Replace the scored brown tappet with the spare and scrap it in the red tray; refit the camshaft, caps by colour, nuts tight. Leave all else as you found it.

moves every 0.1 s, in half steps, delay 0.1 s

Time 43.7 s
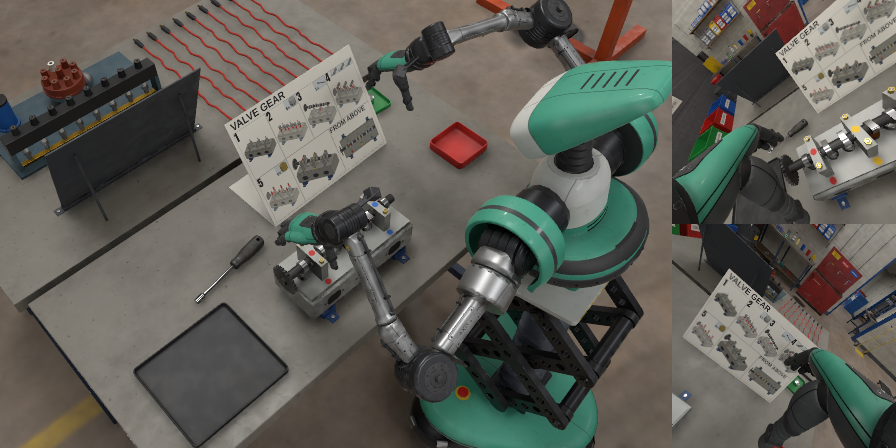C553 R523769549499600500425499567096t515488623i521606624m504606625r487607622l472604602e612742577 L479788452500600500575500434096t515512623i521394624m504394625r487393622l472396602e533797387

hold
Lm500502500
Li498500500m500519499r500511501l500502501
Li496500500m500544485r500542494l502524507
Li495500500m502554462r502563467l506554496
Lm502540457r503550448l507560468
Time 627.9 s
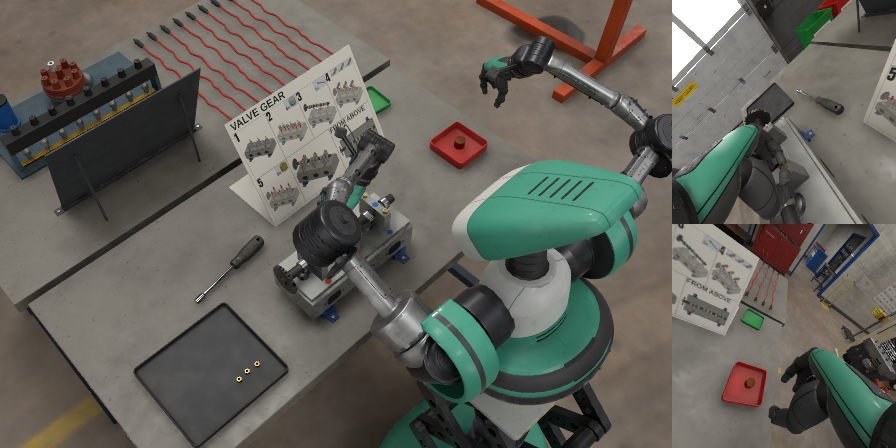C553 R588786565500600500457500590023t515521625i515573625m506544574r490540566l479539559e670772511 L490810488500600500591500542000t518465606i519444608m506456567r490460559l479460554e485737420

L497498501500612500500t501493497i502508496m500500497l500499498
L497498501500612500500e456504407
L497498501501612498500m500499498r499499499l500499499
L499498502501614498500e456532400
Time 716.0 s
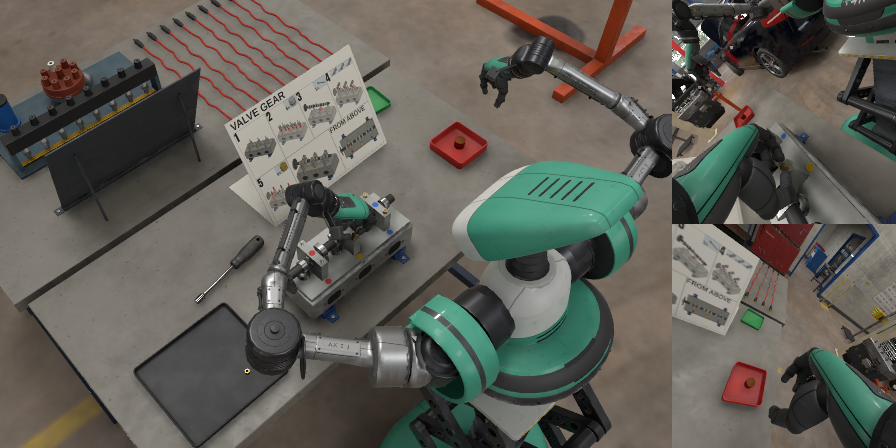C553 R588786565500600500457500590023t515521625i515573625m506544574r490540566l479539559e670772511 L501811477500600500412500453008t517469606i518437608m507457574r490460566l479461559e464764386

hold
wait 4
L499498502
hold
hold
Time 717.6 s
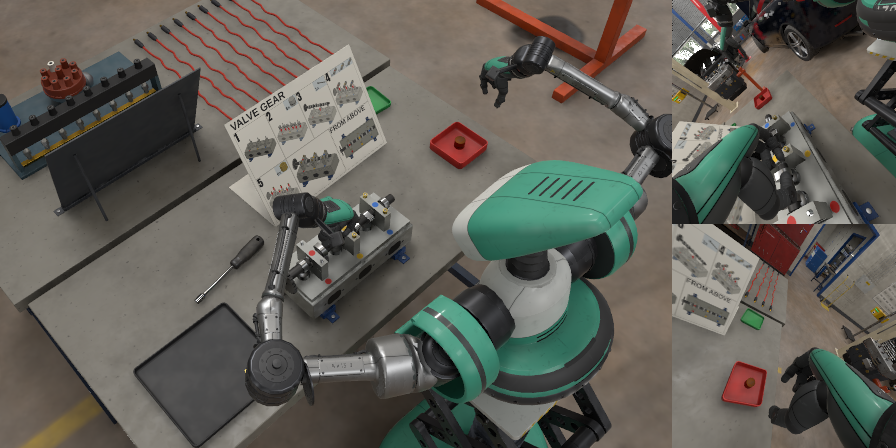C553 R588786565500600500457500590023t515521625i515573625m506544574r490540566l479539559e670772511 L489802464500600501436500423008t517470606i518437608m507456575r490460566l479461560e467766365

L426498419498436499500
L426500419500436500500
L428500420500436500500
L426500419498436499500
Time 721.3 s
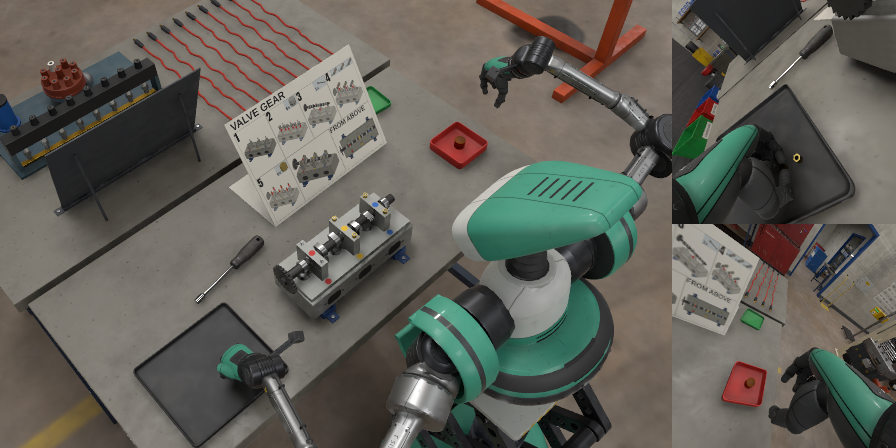C553 R588786565500600500457500590023t515521625i515573625m506544574r490540566l479539559e670772511 L440849411500600500571500430002t517467607i519443608m507456575r490460566l479461560e501786322

Lt501497498
Lt500497499i500503499m500500497r500500497l501500497
Lt500497499m500500497r500500497l501499498
Lm500500497r500500497l501499498
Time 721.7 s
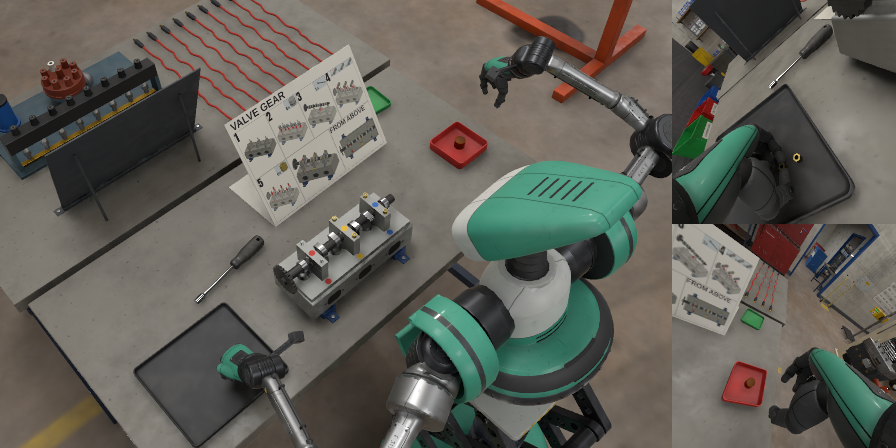C553 R588786565500600500457500590023t515521625i515573625m506544574r490540566l479539559e670772511 L440849411500600500571500430000t518465605i519444607m507456571r491460563l479461556e501786322

Li500504499m500500497r500500497l500500498
Lt501496499i501505498m500500497l500500498
L500494500t501495498i501506497m500500497r499499498l500500498
L500490500m500500497r499499498l500499498
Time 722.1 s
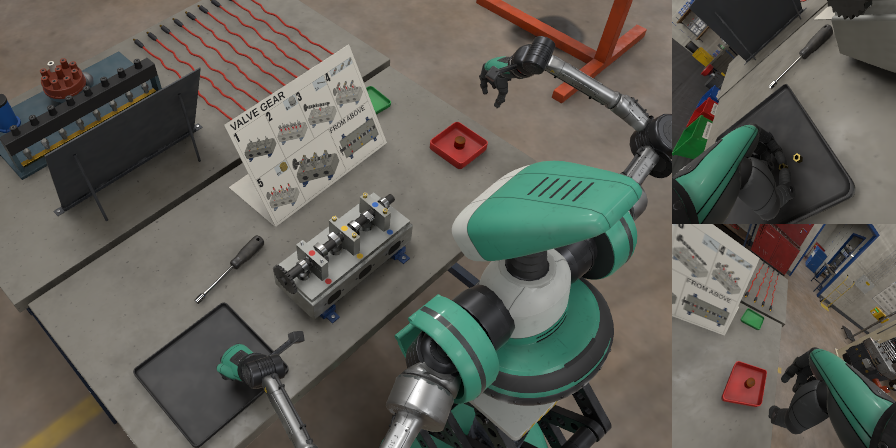C553 R588786565500600500457500590023t515521625i515573625m506544574r490540566l479539559e670772511 L440849411500600500571500430000t518465606i519444608m507456566r490460559l479460553e501786322

L500486500t500493497i501506497m500500497
L500480500m500499498r500499498l500499498
L500464500m500499498
L501448503r500499499e505506498
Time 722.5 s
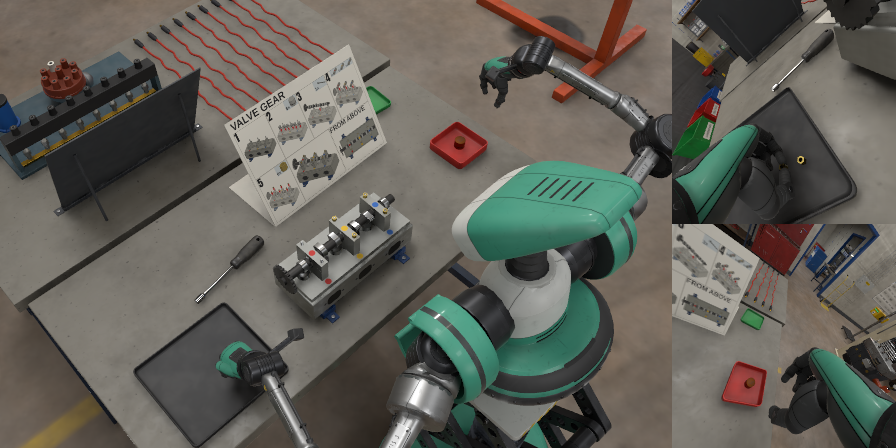C553 R588786565500600500457500590023t515521625i515573625m506544574r490540566l479539559e670772511 L440844411500600500571500430000t517465606i519444608m507455563r490459557l478459551e501786321

L504430508e499508502
L508416518500496500500e490500505
L514406526500480500500r500498499e476494512
L519402535498462499500e457490522
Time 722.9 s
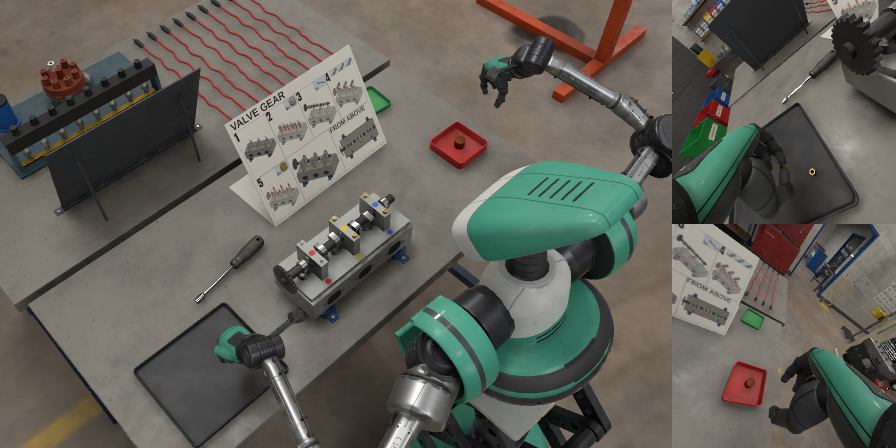C553 R588786565500600500457500590023t515521625i515573625m506544574r490540566l479539559e670772511 L442827414500600500576500435000t517465606i519444608m507455563r490458556l478459551e499787322

L522404543498446499500
L525410552498436499500
L531422565498432499500
L539438579498432499500
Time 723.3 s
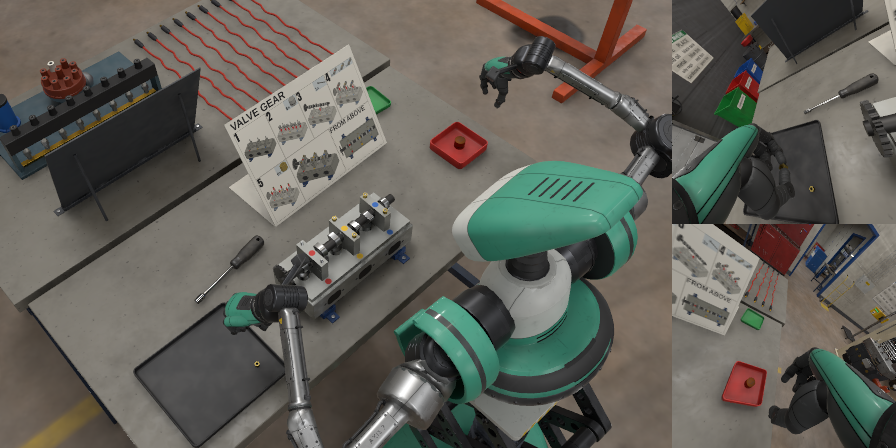C553 R588786565500600500457500590023t515521625i515573625m506544574r490540566l479539559e670772511 L448808425500600500596500473000t517465606i519444608m507455563r490457556l478459551e483779335

L544460589497430501500
L548478595497430501500
L550492600498432499500e448424668
L552498601500432500500e478410667
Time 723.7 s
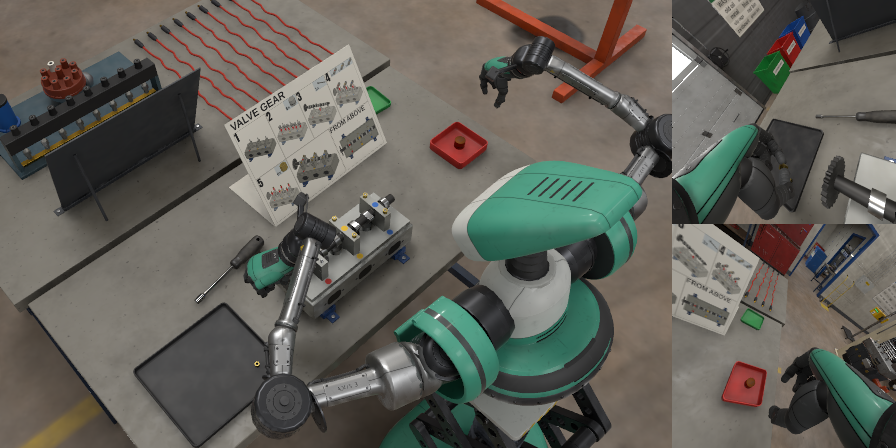C553 R588786565500600500457500590023t515521625i515573625m506544574r490540566l479539559e670772511 L457802442500600500598500517000t517465606i519444608m507455563r490457556l478459551e469767358

L548498595499430502500e507404658
L544500587499430502500e526420647
L541502579500432500500t501494498i501507496e539438630
L537508567501434498500e545454613
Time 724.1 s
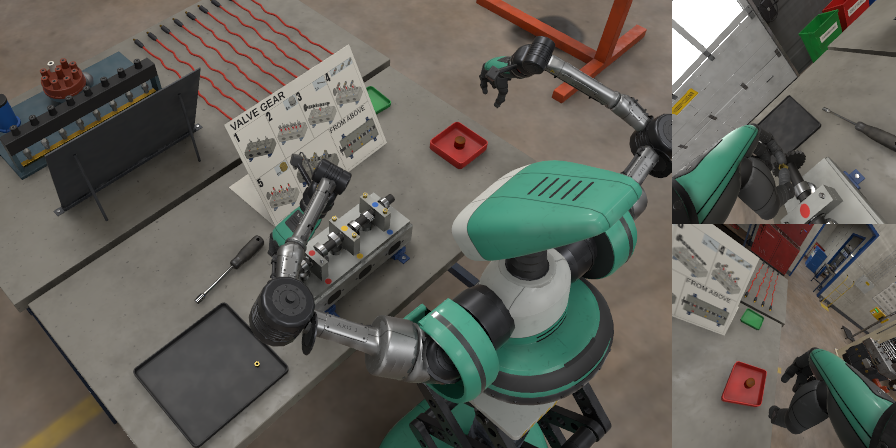C553 R588786566500600500457500590023t515521625i515573625m506544574r490540566l479539559e670772511 L468802464500600499573501568000t517465606i519444608m507455563r490457556l478459551e471746399

L525516548500432500500e548460588
L515522529502436501500e540472564
L506520513502462501500e525484535
L501510503503488499500e513488511
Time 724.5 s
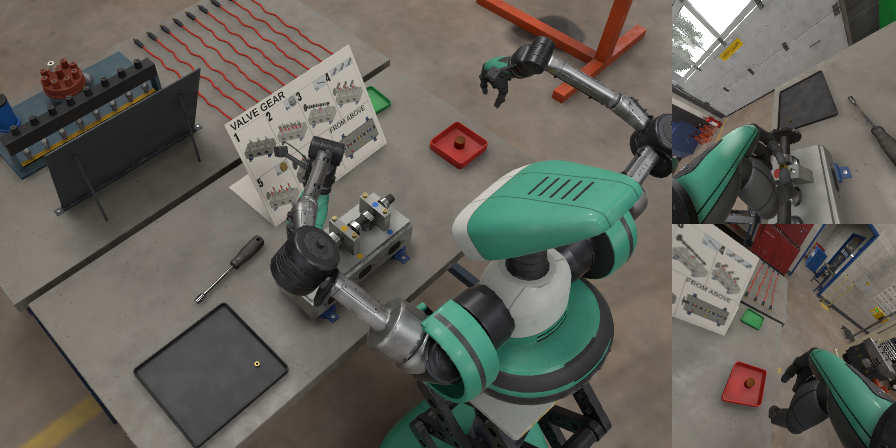C553 R588787566500600500457500590023t515521625i515573625m506544574r490540566l479539559e670772511 L472806471499600500540501592000t517465606i519444608m507455563r490457556l478459551e479741412

hold
L501500498
L500500500500500500500
L500500500
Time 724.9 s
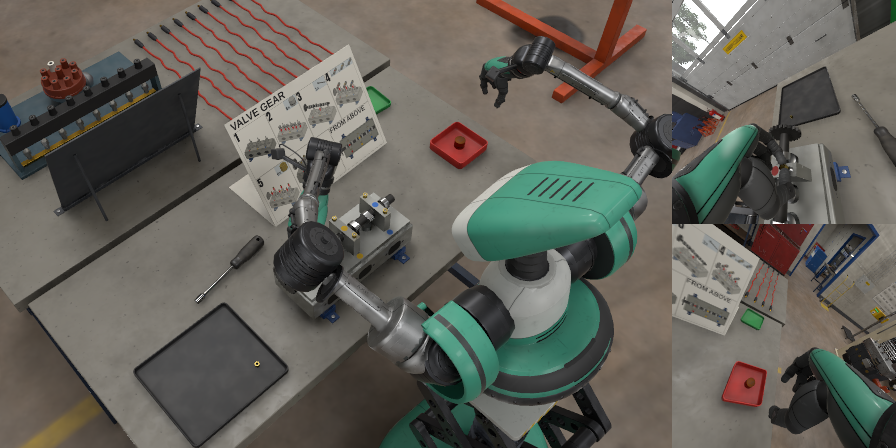C553 R588786565500600500457500590023t515521625i515573625m506544574r490540566l479539559e670772511 L472807471500600500538500593000t517465606i519444608m507455563r490457556l478459551e480739414

L500502500t501493497
L499508497i502508496
L497514497i502508495
L498514499
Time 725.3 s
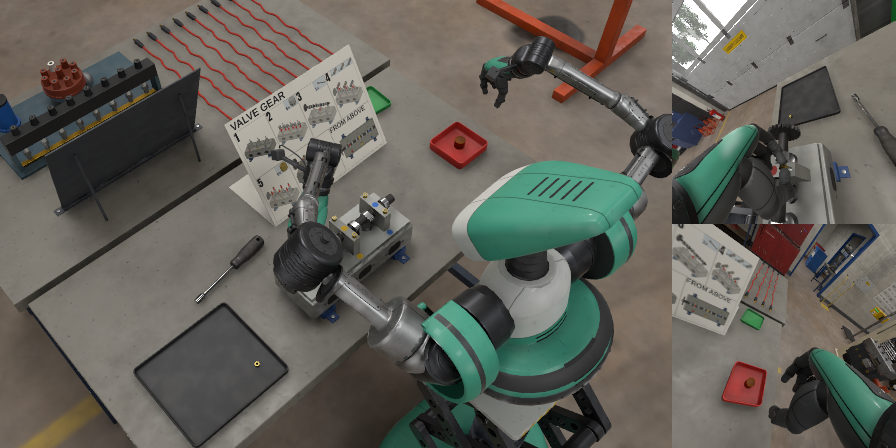C553 R588786565500600500457500590023t515521625i515573625m506544574r490540566l479539559e670772511 L472809471500600500538500593000t517465606i520445608m507455563r490457556l478459551e480740414

L498512499500508500500
L498506499500542500500
L498502499500580500500
L497502501500600500500e492480448
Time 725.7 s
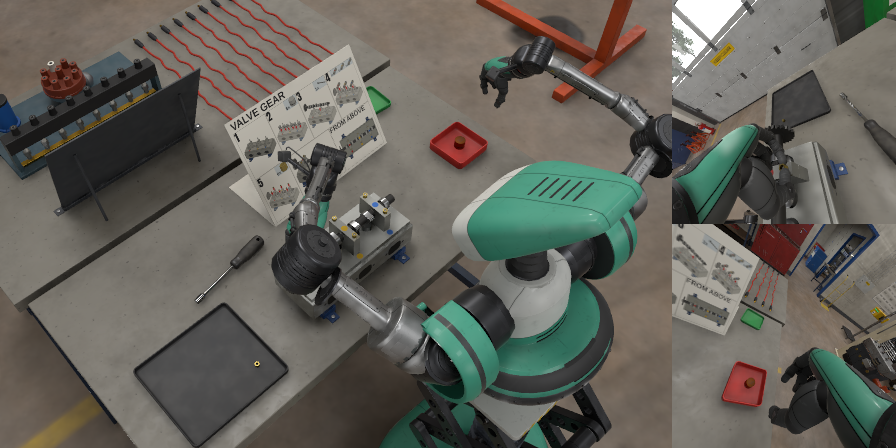C553 R588786565500600500457500590023t515521625i515573625m506544574r490540566l479539559e670772511 L472810471500600500564500577000t518465606i520445607m507455563r490457556l478459551e479739410

L497502501500604500500
L497502501500604500500
L499502502501604498500
L499502502501604498500e467536405
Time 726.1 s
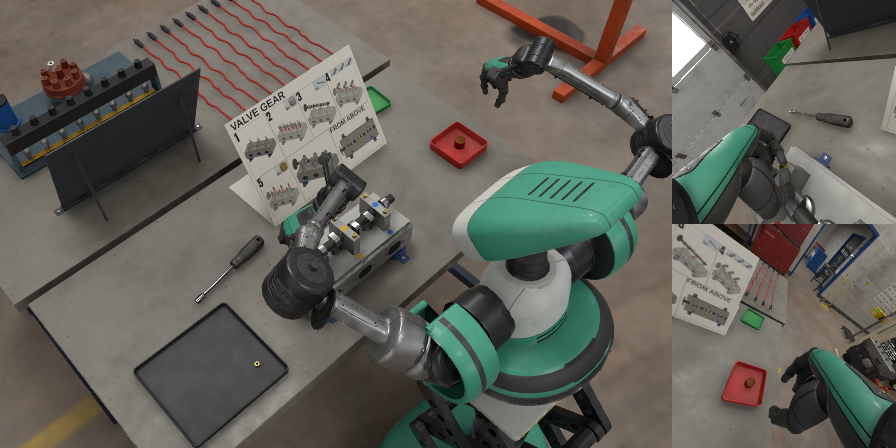C553 R588786565500600500457500590023t515521625i515573625m506544574r490540566l479539559e670772511 L471810471500600500599500511000t518465606i520445607m507455563r490457556l478459551e475738394

L499502502501604498500
L499502502500602500500e471568400
L499500502500602500500
L501502503501604498500
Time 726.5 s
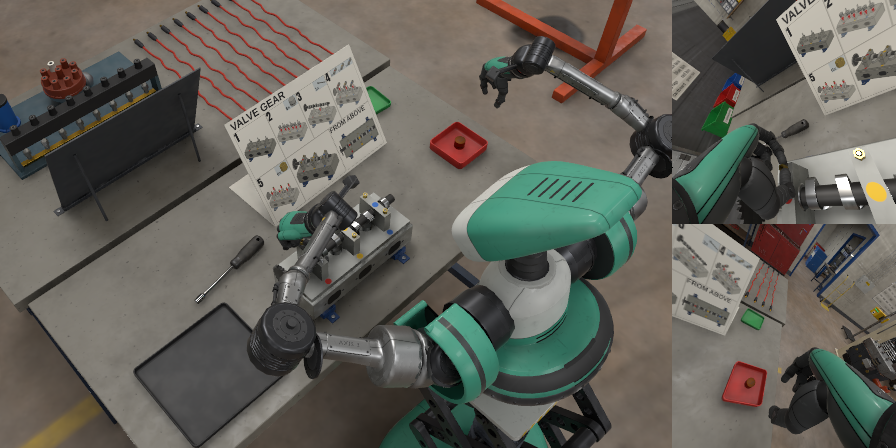C553 R588786565500600500457500590023t515521625i515573625m506544574r490540566l479539559e670772511 L471810471500600499585500447000t518465606i520445607m507455563r490457556l478459551e470747379

L502502501503604499500e501550430
L500500500503598499500
L500500500501594498500t502492496
L500500500501594498500
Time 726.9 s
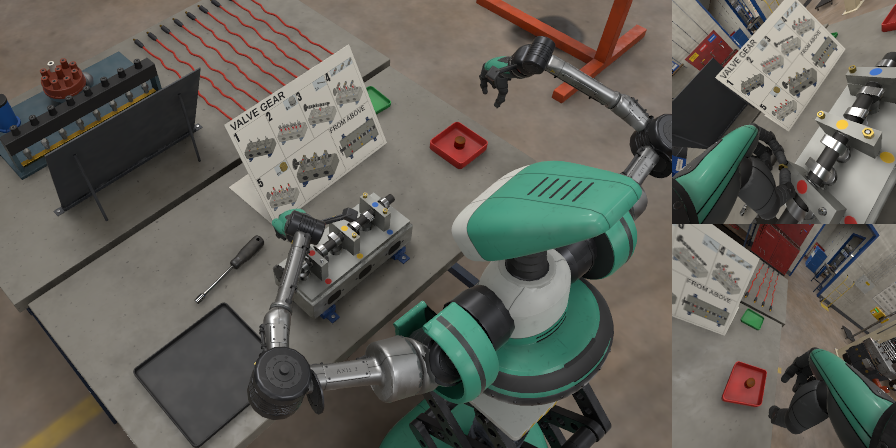C553 R588786565500600500457500590023t515521625i515573625m506544574r490540566l479539559e670772511 L471810472499600499526500403000t518465606i520444607m507455563r490457556l478459551e469758364

L502500501501594498500e488532515
L500500500501596498500
L501500498501600498500
L503500499501602498500
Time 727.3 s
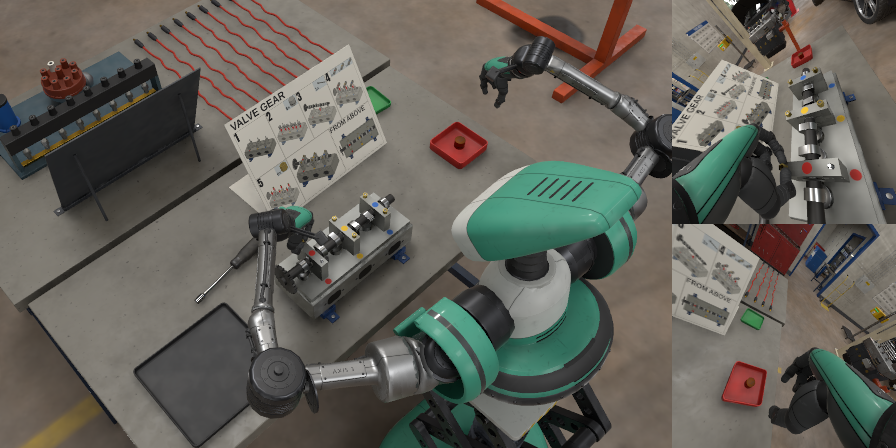C553 R588786565500600500457500590023t515521625i515573625m506544574r490540566l479539559e670772511 L471810472499600500448499415000t519465606i520444608m507455563r490457556l478459551e466764370

L503500499499604497500
L503500499499604497500e492498595
L501500498501604498500
L501500498500604500500e506496598
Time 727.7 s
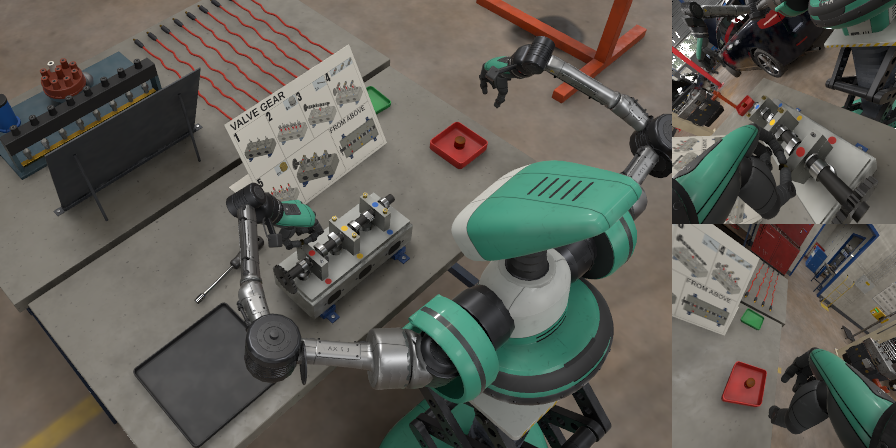C553 R588786566500600500457500590023t515521625i515573625m506544574r490540566l479539559e670772511 L472810472500600500403500475000t519465606i520444608m507455563r490457556l478459551e464765388

L501500498499602502500e512492592
L501500498500576500500e513486567
L501500498500536500500
hold
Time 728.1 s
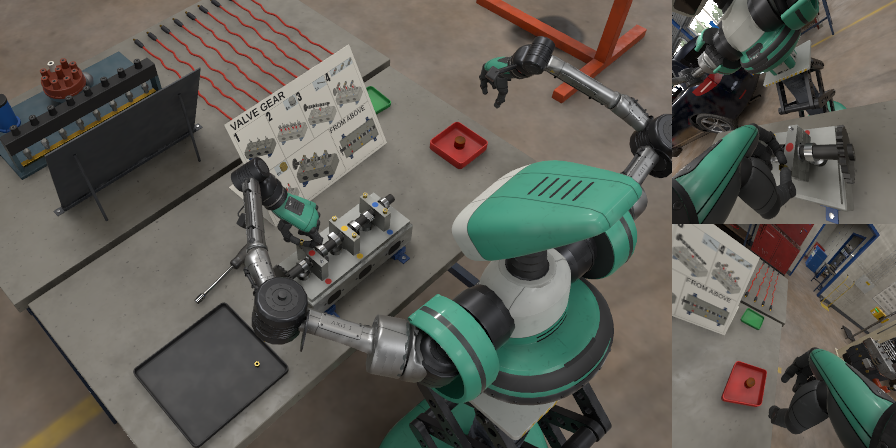C553 R588787566500600500457500590023t515521625i515573625m506544574r490540566l479539559e670772511 L472810472501600501404501528000t519465606i520444607m507455563r490457556l478459551e467763402

hold
Lt500493497
L500498500499502502500t500497499i500504499
Lt500501500i500500501
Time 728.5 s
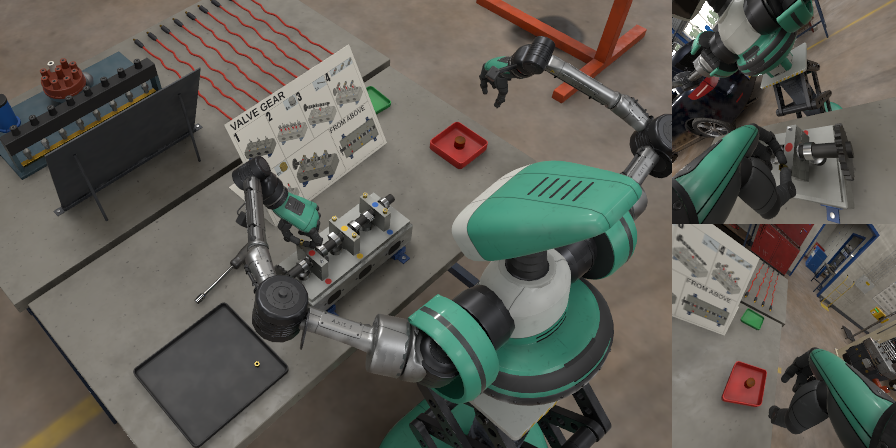C553 R588786565500600500457500590023t515521625i515573625m506544574r490540566l479539559e670772511 L472810471500600500404500529000t519465606i520444608m507455563r490457556l478459551e467763402

L499500502500502500500i500499500
L499500502500494500500t500502500i500498499
L499500502500458500500t500502500i500498499
L497500501500418500500t500504501i500497499
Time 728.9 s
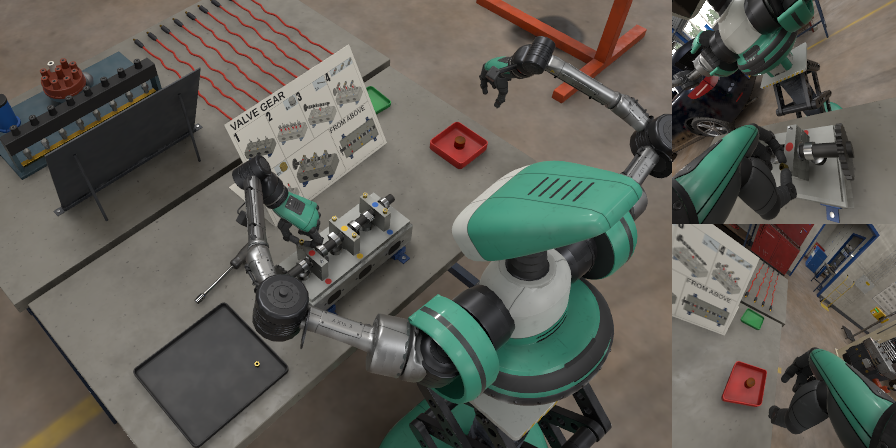C553 R588787566500600500457500590023t515521625i515573625m506544574r490540566l479539559e670772511 L472810472500600500402500517003t519467606i519442607m507455563r490457556l478459551e466763400

L496498499500400500500t500503500i500495500m500500501r500501501l500500501e489498410
L496496499500396500500t499501500i499496501m500501505r500502504l500501503
L498498499500394500500m500501506
L498498499502394501500i499499500m500500506r500501506l501502505e509500407
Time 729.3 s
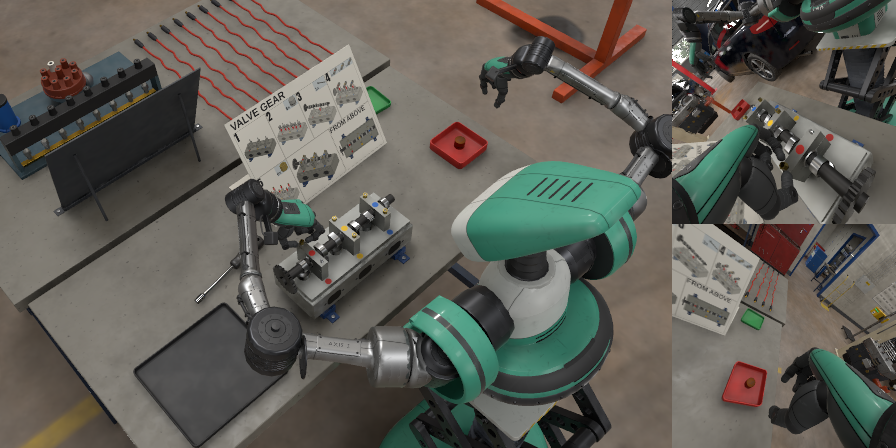C553 R588786565500600500457500590023t515521625i515573625m506544574r490540566l479539559e670772511 L471810472499600499416499445008t518470607i519438608m507456567r490459559l478459553e465764381

L498498499502396501500m499500506l500500503
L501498498503396499500m499500505r500500504l500500503
L501500496503400499500l500500502e516496440
L501498498502404501500m500500502r500500502
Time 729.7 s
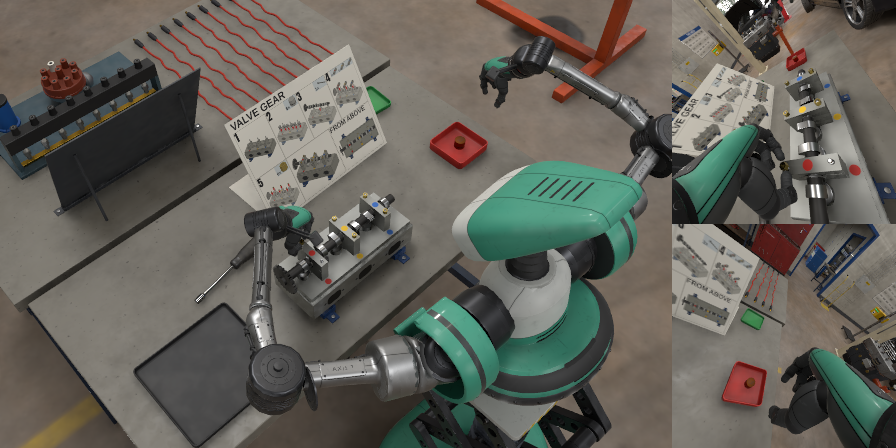C553 R588786565500600500457500590023t515521625i515573625m506544574r490540566l479539559e670772511 L471810472500600499468499405008t518469607i518437608m506456573r490459564l478460557e466763368

L501498498502406501500l500500501
L501500498501404503500r500501501l500500501
L501500498499402502500r500501501
L501498498499400502500e498458546
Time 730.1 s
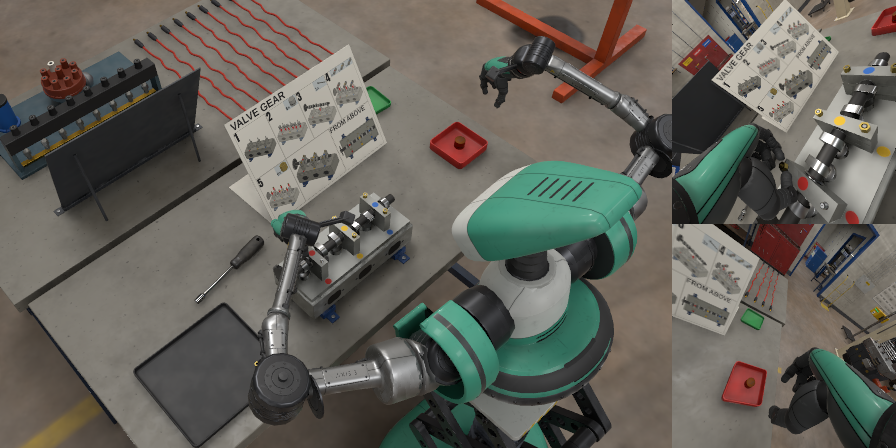C553 R588786565500600500457500590023t515521625i515573625m506544574r490540566l479539559e670772511 L471810471501600500546500411008t518469607i518437608m506456574r490460566l478460559e468760365

L501498498499396502500l501501501
L501498498499394502500
L503500499497396501500e506452603
L503500499497396501500
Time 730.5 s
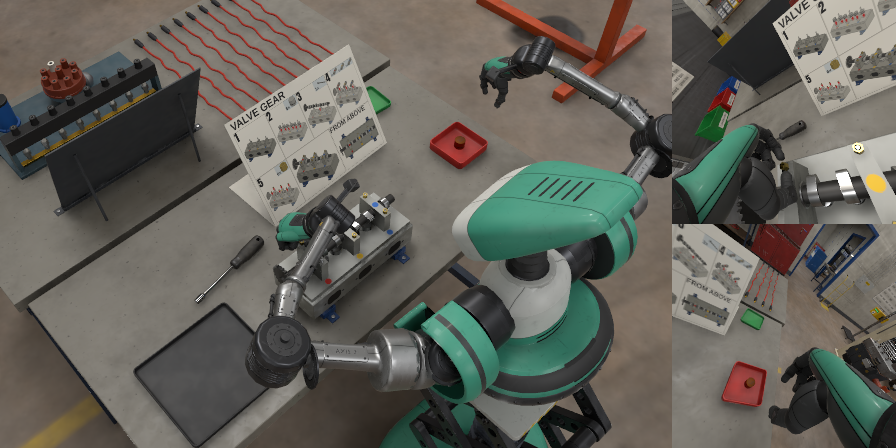C553 R588786565500600500457500590023t515521625i515573625m506544574r490540566l479539559e670772511 L471810471501600501595499468008t518469607i518437608m506456574r490460566l479461560e468750381

L503498499497396503500e518464605
L504500500497396501500t500499500
L504500500497396501500t500495500i500505500e523488594
L504500500496396499500e529484583
